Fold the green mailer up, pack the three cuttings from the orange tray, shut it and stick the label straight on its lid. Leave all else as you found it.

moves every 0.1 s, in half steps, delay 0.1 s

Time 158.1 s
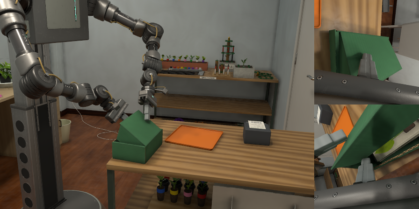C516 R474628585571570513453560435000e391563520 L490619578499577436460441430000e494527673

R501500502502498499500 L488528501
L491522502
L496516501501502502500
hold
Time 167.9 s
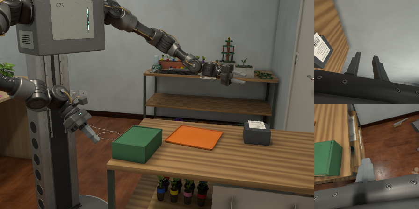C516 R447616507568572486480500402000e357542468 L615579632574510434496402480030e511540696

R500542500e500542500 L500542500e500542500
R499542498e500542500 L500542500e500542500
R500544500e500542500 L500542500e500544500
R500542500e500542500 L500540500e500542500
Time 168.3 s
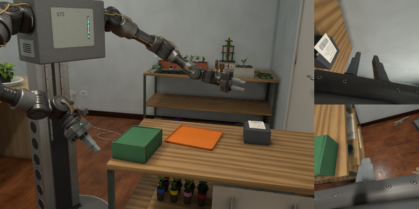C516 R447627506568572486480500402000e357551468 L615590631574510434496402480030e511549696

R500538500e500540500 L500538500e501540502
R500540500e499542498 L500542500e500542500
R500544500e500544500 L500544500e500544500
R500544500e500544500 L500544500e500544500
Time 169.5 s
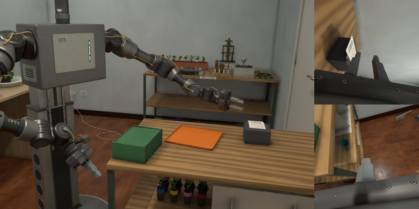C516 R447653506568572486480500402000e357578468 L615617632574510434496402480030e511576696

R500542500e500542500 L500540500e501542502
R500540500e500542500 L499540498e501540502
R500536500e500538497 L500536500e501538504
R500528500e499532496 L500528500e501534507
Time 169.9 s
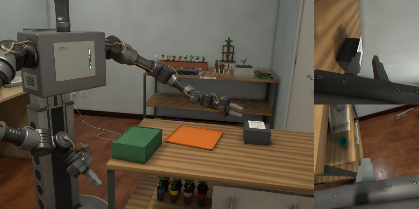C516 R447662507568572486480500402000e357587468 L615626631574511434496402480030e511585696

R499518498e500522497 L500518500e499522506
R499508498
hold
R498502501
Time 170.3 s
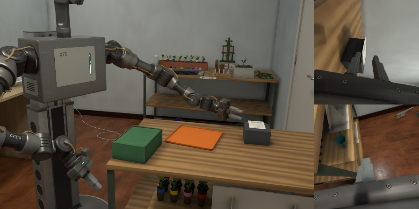C516 R447665506568572486480500402000e357592467 L615628631574510434496402480030e511590697

hold
hold
L515512483
L528522468
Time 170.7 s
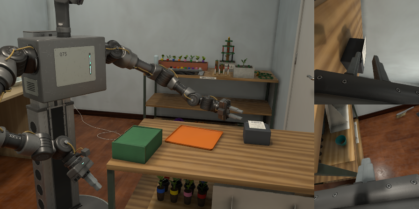C516 R447665506568572486480500402000e357592467 L615629631574510434496402480030e511590697

L536524459
L538516460502498499500
L538508465
L534504468
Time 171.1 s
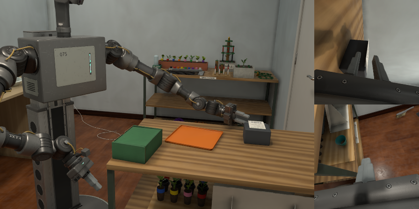C516 R447665506568572486480500402000e357592467 L623633623575510434496402480030e515595685

L522502480
L508502494500500500500
hold
L500500503500500500470
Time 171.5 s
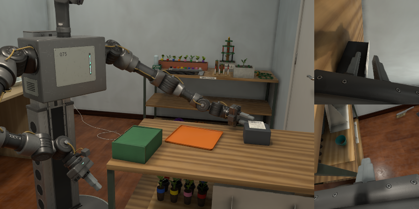C516 R447665506568572486480500402000e357592467 L627633620575510434495402480030e517597675

R500500500
L499500498
hold
hold
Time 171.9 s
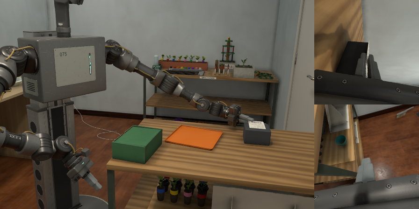C516 R447665506568572486480500402000e357592467 L627632620575509434495402480003e517596675

hold
L498512501
L498498501
L497482502
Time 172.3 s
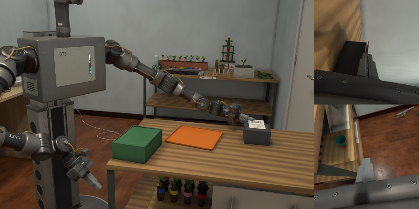C516 R446665506568572486480500402000e357592467 L627632620575509434495402481000e517596676

L495464507
L492454509
L492466506
L496488501
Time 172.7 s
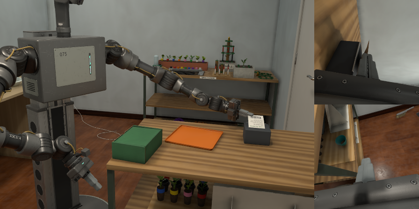C516 R447665506568572486480500402000e357592467 L626624621575510435495402480000e517592683

hold
hold
hold
R500494500e500494500 L497492500e503488500
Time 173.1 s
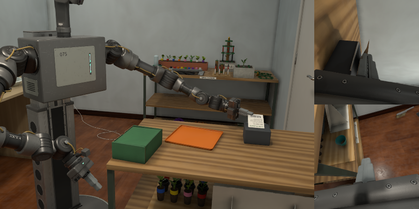C516 R447665506568572486480500402000e357592467 L626624621575510434496402480000e517591684

R500482500e500484500 L500482500e503478500
R500470500e500470500 L500468500e502468499
R500460500e500458500 L500458500e500460500
R500450500e500452497 L500448500e500452503
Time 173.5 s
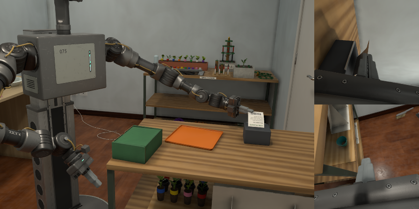C516 R447661506568572486480500402000e357589467 L625620621575510434496402480000e517587685

R498446501e500452497 L500446500e501452504
R500448500e499452498 L500450500e501452504
R500454500e500456500 L498454501e501454502
R500458500e500456500 L500456500e500456500
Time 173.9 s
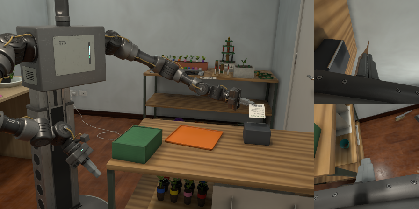C516 R447650506568572486480500402000e357579467 L625609621575510434496402480000e518577685

R500458500e500456500 L500456500e500458500
R500458500e500458500 L500458500e500458497
R500458500e500458500 L498460501e499458498
R500458500e500456500 L500458500e499458498
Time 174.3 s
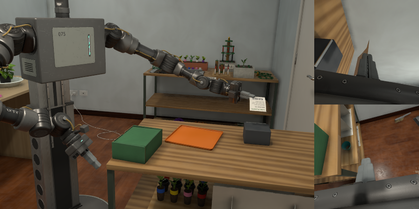C516 R447641507568572486480500402000e357570467 L625600621575510434496402480000e518568685

R499454498e500454500 L500454500e500456500
R499456498e500456500 L500456500e500456500
R500458500e500458500 L500456500e500456500
R500460500e500460500 L500458500e500458500
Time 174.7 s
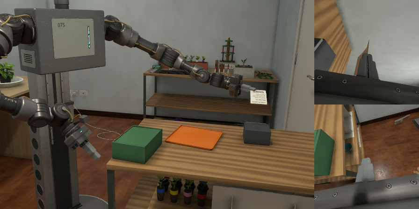C516 R447632506568572486480500402000e357560467 L625591621575510434496402480000e518559685

R500458500e500460500 L500458500e500458500
R500458500e500458500 L500458500e500458500
R500462500e501460502 L500462500e499460496
R500474500e501468504 L498474501e499468493
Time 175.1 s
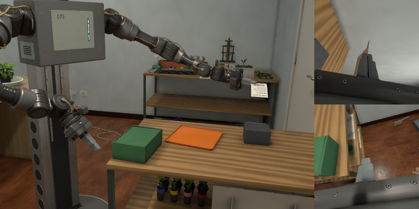C516 R447623506568572486480500402000e357552467 L626582621575510434495402480000e518550685

R500488500 L498488501e501482494
hold
L500500497
R500498500
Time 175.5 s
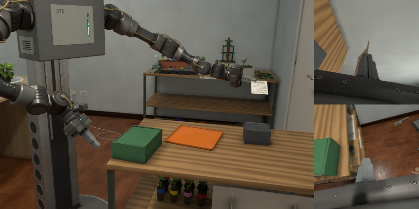C516 R447621506568572486480500402000e357547468 L625580621575510434495402480000e518546684

hold
L497498500
L469504489
L427514476500502500500
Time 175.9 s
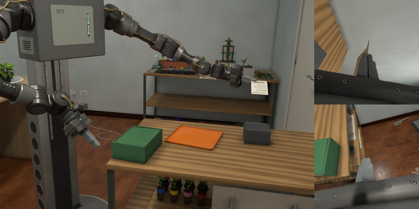C516 R447621506568572486480500402000e357548468 L625580621575510434495402480000e518546684

L397520466
L389518465499502498500
L389520462499504498500
L391522461e478504530
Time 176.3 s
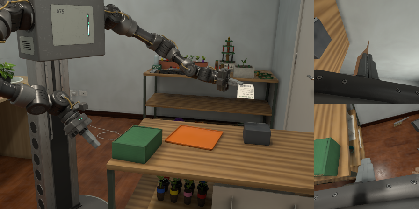C516 R447621506568572486480500402000e357547467 L604584614574510434495402480000e512547695

L392522460500504500500
L394522462
L393520464500504500500
L391522461
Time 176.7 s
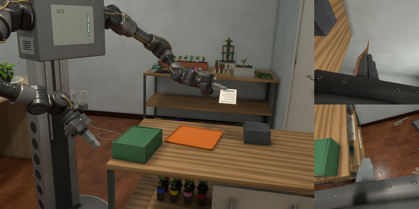C516 R447621506568572486480500402000e357547467 L582589606573510432495402480000e507548700

R504496515 L392522463
R510494535 L391524461497504500500e475540494
R517490550 L392522463
R519490554 L395522463500502500500
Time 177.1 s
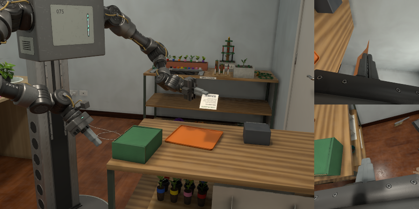C516 R448620511568572487480500402000e359549468 L559593598571510430494402480000e501556701

R519490554 L394522462500502500500
R516490553e539520518 L394520462500504500500
R515490552 L391520461
R517490550 L392520463
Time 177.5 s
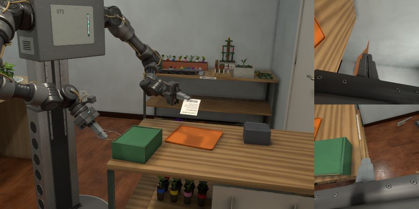C516 R452618522568572486480500402000e366554472 L537598591570510429494402480000e493567698

R516490553500498500500 L392524463499502498500e442562469
R516490553 L393522464499504498500
R516490553 L392522463500504500500
R518490552 L392522463
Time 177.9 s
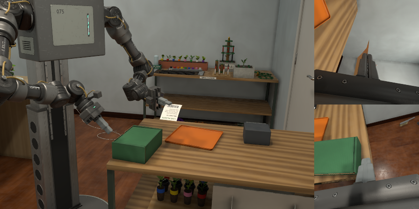C516 R455616532568572487481500402000e374559477 L517602584569510428493402481000e481579692

R518490552 L392522463500502500500
R517490550 L394522462500504500500e425542462
R518490552 L392522463e425538460
R518490552 L395520463e422534459
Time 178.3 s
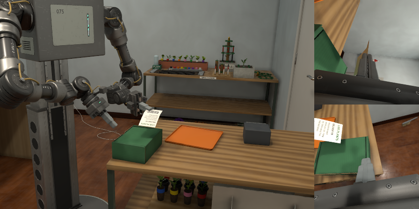C516 R459614544568572487481500402000e385562483 L492607575567510426493402480000e465590685

R512494539 L423514474500502500500
L463506486
hold
hold
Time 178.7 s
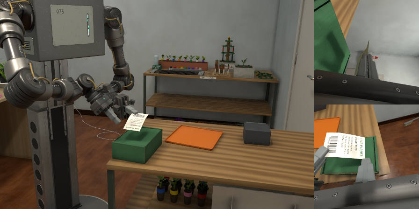C516 R461613550568572487481500402000e393562488 L479609571566510426493402480000e453594679

L501500502
hold
R498498501
L498500501
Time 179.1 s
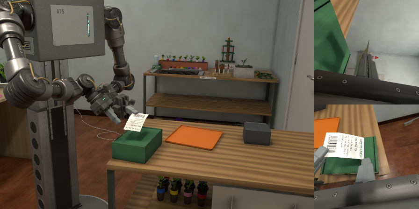C516 R461613550568572487481500402000e393562487 L479609571566510426493402480000e453594679

hold
hold
R515504506 L499532506509500495500
R529508511 L500560510518500494500
R534512511 L501560514522500493500
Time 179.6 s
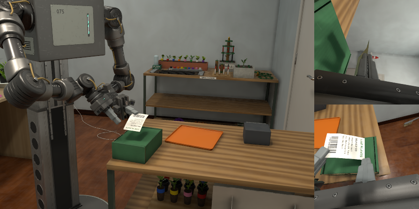C516 R462613550568572487481500402000e392564488 L479612572566511426492403478000e453594679

R537512514 L505544519521500494500
R542526528 L507538522519500495500
R551540542 L508538519516500495500
R554546546 L508536517513500495500
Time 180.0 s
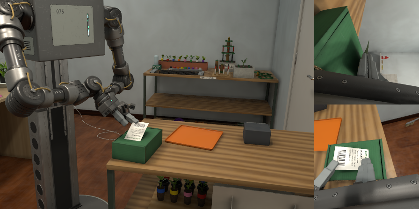C516 R470617554568572487481500402000e390573497 L479622575567519428488407464000e452594681

R550548545 L505532513510500497500e504500499
R532546531 L502520509e505500496
R514544514
R502534503 L499500498502500499500
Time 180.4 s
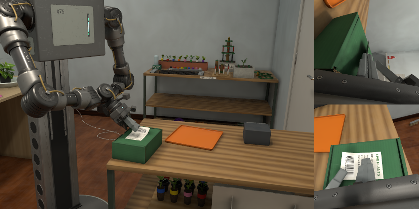C516 R480627563568572487481500402000e396577508 L481629578567522430485411458000e453594681

R500526500
R500516500
R499518498498498501500 L499498498498500501514
L499494498
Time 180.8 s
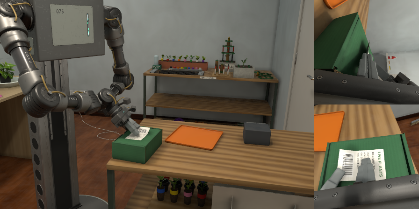C516 R480631563569571487481501402000e397578509 L481629578568522430485411457000e453594681

L496488501
R499518498 L487490513
L477494529
L470498533
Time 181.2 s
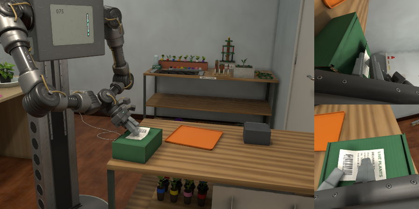C516 R480631563569571487481500402000e397577509 L479627579568522430485411457014e452594682

R499514498500500503540 L469494535
R499498498500500503540 L467472536
R497482502501500504540 L462446540e464482548
R483480521500500503540 L461432541e460478552
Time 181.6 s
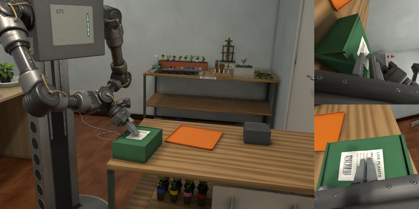C516 R480631563569571487481500402011e397577509 L473625586568522430485411457014e448592688

R468490533498500501540 L462424540500500500540e461476548
R473508527500500500500 L469420532500500500540e456474545
R489520509 L477422523499500498540e457478536
R498524501 L489448511499500498530
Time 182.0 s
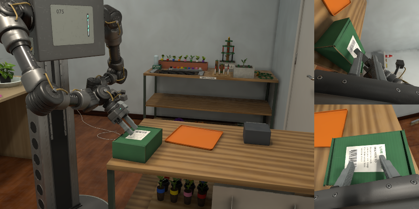C516 R476629568568572487481500402066e400576509 L465610594567523430486411457030e440587699

R502520499 L497480502
R502516499
R502514499
R502498499
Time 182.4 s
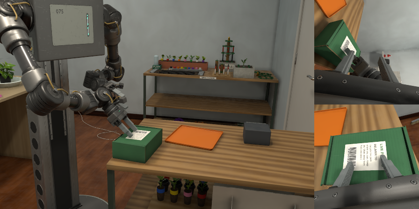C516 R476631568569571487481500402066e401576510 L463603596567522430485411457060e437585702

R508482497
R544478485
R576486474
R558506477
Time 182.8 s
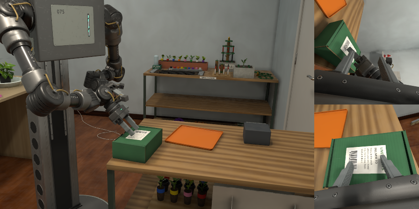C516 R477629567568572487481500402066e399577511 L464603595567522430485411457060e437585701

R525518490
R506524498
R500520500
hold
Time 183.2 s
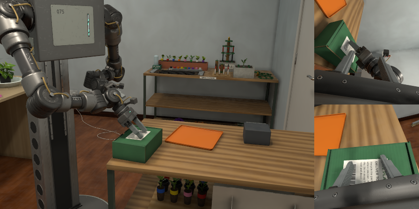C516 R487631564568572487481500402066e398580514 L464603596567522430485411457060e437585701

hold
R500500500
R496478498e498496491
R483444491
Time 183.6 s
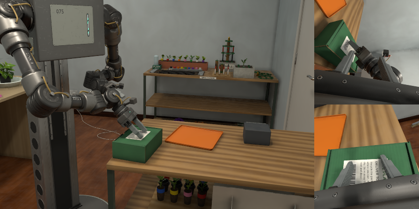C516 R487631564569571487481500402066e398580514 L464603596567522430485411457060e437585701

R464418480
R448424462
R437442445
R431452435
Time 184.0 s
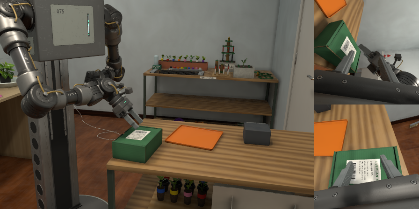C516 R482619561568572487481500402066e394578507 L464603596567522430485411457060e437585701

R431456432
R428456432
R433460438
R458474459
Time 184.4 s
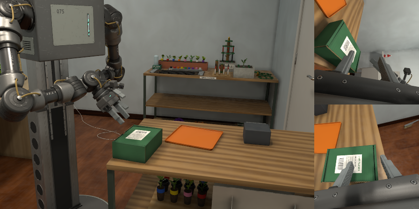C516 R466608546568572487481500402066e376579498 L464603595567522430485411457060e437585701

R484490482
hold
hold
hold
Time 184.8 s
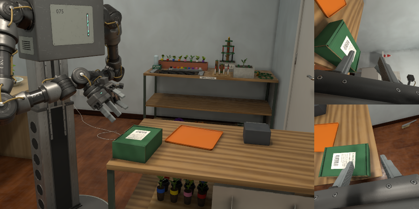C516 R460604541568572487481500402066e365584500 L463603596567522430485411457060e437585701

hold
R497500500 L496498498
R497500500
L499500498
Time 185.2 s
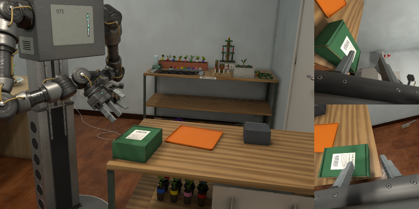C516 R461604541568572487481500402066e365583500 L463603595567522430485411457060e436585701

hold
hold
hold
hold
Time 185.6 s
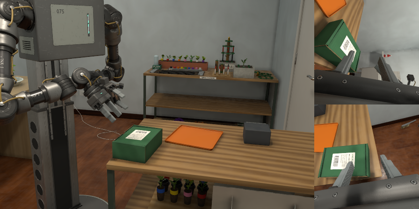C516 R460604541568572487481500402066e365583500 L463603595567522430485411457060e436585701

hold
hold
hold
hold
